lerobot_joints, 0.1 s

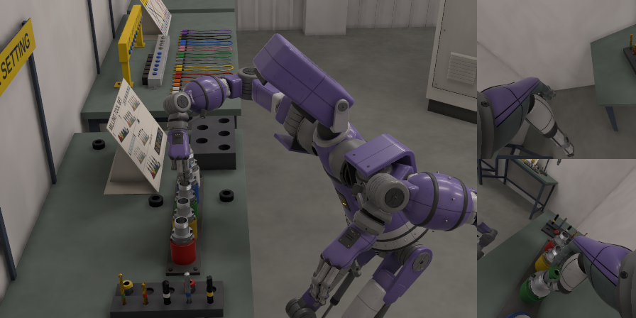R joints 142 91 -110 109 120 -69 -55, 407 -339 181, -1 1 -100, 38 93 0, 25, tips 15 27 124, 24 66 126, 7 67 125, -10 42 56. L joints 103 118 -47 128 98 -73 27, 335 429 322, 0 0 -100, -99 -17 0, 96, tips 15 12 123, 21 -106 124, 4 -106 125, -13 -107 122. Torso joints 385. Base. Camera 923 1281 1217, -34 -79 -50, -91 40 -1
{"right_j1.pos": 141.7, "right_j2.pos": 90.5, "right_j3.pos": -110.3, "right_j4.pos": 108.6, "right_j5.pos": 120.4, "right_j6.pos": -68.7, "right_j7.pos": -54.8, "right_grip.pos": 26, "right_thumb_x.pos": 15.1, "right_thumb_y.pos": 26.8, "right_thumb_z.pos": 124.4, "right_index_x.pos": 24.0, "right_index_y.pos": 66.2, "right_index_z.pos": 126.0, "right_middle_x.pos": 6.6, "right_middle_y.pos": 67.5, "right_middle_z.pos": 125.2, "right_ring_x.pos": -9.9, "right_ring_y.pos": 42.4, "right_ring_z.pos": 56.0, "left_j1.pos": 102.8, "left_j2.pos": 117.6, "left_j3.pos": -46.8, "left_j4.pos": 127.7, "left_j5.pos": 97.9, "left_j6.pos": -73.1, "left_j7.pos": 26.5, "left_grip.pos": 100, "left_thumb_x.pos": 15.1, "left_thumb_y.pos": 12.0, "left_thumb_z.pos": 123.1, "left_index_x.pos": 21.1, "left_index_y.pos": -105.7, "left_index_z.pos": 124.2, "left_middle_x.pos": 4.0, "left_middle_y.pos": -106.2, "left_middle_z.pos": 125.3, "left_ring_x.pos": -12.5, "left_ring_y.pos": -106.9, "left_ring_z.pos": 121.5, "t1.pos": 385.3, "forward.pos": 0.0, "left.pos": 0.0, "turn_left.pos": 0.0}

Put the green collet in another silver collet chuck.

{"right_j1.pos": 140.3, "right_j2.pos": 90.6, "right_j3.pos": -111.1, "right_j4.pos": 108.7, "right_j5.pos": 120.2, "right_j6.pos": -66.9, "right_j7.pos": -55.9, "right_grip.pos": 11, "right_thumb_x.pos": 18.0, "right_thumb_y.pos": 40.8, "right_thumb_z.pos": 121.3, "right_index_x.pos": 22.7, "right_index_y.pos": 57.6, "right_index_z.pos": 123.9, "right_middle_x.pos": 6.3, "right_middle_y.pos": 61.6, "right_middle_z.pos": 123.3, "right_ring_x.pos": -9.9, "right_ring_y.pos": 43.2, "right_ring_z.pos": 55.2, "left_j1.pos": 102.8, "left_j2.pos": 117.6, "left_j3.pos": -46.8, "left_j4.pos": 127.7, "left_j5.pos": 97.9, "left_j6.pos": -73.1, "left_j7.pos": 26.5, "left_grip.pos": 100, "left_thumb_x.pos": 15.1, "left_thumb_y.pos": 12.0, "left_thumb_z.pos": 123.1, "left_index_x.pos": 21.1, "left_index_y.pos": -105.6, "left_index_z.pos": 124.2, "left_middle_x.pos": 4.0, "left_middle_y.pos": -106.2, "left_middle_z.pos": 125.3, "left_ring_x.pos": -12.5, "left_ring_y.pos": -106.9, "left_ring_z.pos": 121.5, "t1.pos": 385.3, "forward.pos": 0.0, "left.pos": 0.0, "turn_left.pos": 0.0}
